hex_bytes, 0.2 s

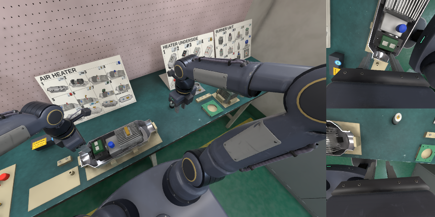R 79 479 358, 0 100 0, 78 0 62, 30. L -328 517 197, 0 100 0, 70 0 -71, 53. Base. Head -29 53. Camera 671, 0 80 60, 100 0 0

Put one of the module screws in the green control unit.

800800800800800800BB16A16F08087FC8074F9D19800800800800800
